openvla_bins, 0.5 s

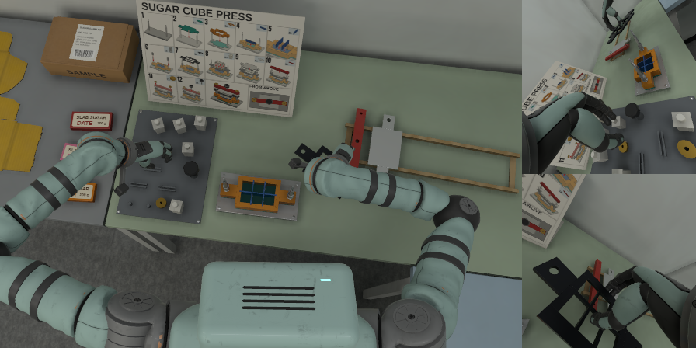R 184 -24 1140, 1 29 96, 61 -76 23, 39, tips 13 12 104, 17 63 105, 3 64 105. L -252 -30 1151, 0 29 96, -84 52 -16, 24, tips 13 -21 104, 19 -58 105, 5 -57 105. Base. Camera 1234, 0 -29 -96

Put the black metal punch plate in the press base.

30 135 111 128 107 61 76 128 128 128 128 128 128 128 128 128 127 128 128 128 128 128 77 128 128 128 128 128 128 128 128 128 128 128 128
